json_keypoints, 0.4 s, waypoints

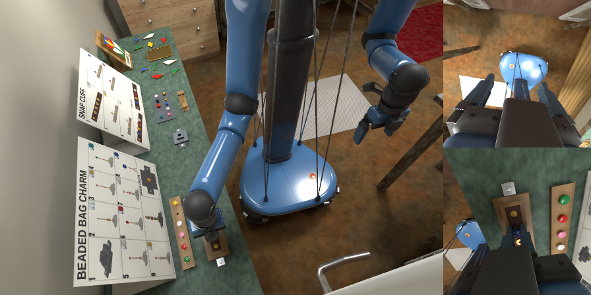R 425 -449 32, 0 0 -100, 7 -100 0, 16. L 292 116 143, 0 0 -100, 0 -100 0, 94. Base. Camera 668 -386 817, -57 4 -82, 22 97 -11
{"right": {"points": [424.9, -449.2, 152.3, 424.1, -430.9, 32.3, 426.5, -467.2, 32.3]}, "left": {"points": [291.8, 116.5, 262.6, 291.9, 59.4, 142.6, 291.9, 173.4, 142.5]}, "base": [0.0, 0.0, 0.000]}

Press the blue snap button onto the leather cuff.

{"right": {"points": [424.0, -449.1, 152.0, 422.6, -422.3, 32.0, 426.2, -475.7, 32.0]}, "left": {"points": [292.8, 115.4, 262.9, 292.7, 58.4, 142.9, 292.7, 172.4, 142.9]}, "base": [0.2, 0.0, 0.000]}
